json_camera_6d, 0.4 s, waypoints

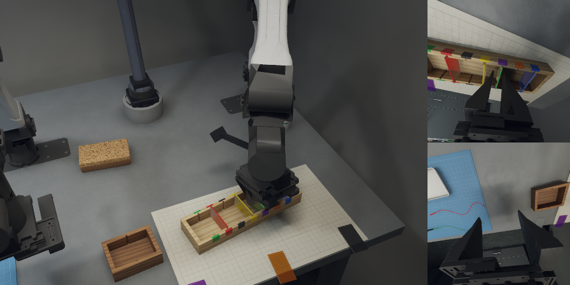R -295 149 650, 4 74 68, 90 -32 30, 75. L 79 109 824, 9 84 54, 85 -34 40, 20. Camera 656, 0 -75 -66
{"right": {"position": [-0.295, 0.149, 0.650], "rotation": [-0.433, -0.599, 0.674, 0.901, -0.318, 0.296], "gripper": 0.075}, "left": {"position": [0.079, 0.109, 0.824], "rotation": [-0.518, -0.423, 0.743, 0.851, -0.345, 0.397], "gripper": 0.020}}

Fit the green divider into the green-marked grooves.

{"right": {"position": [-0.295, 0.149, 0.650], "rotation": [-0.433, -0.598, 0.674, 0.901, -0.318, 0.296], "gripper": 0.075}, "left": {"position": [0.079, 0.109, 0.824], "rotation": [-0.518, -0.423, 0.743, 0.851, -0.345, 0.397], "gripper": 0.000}}
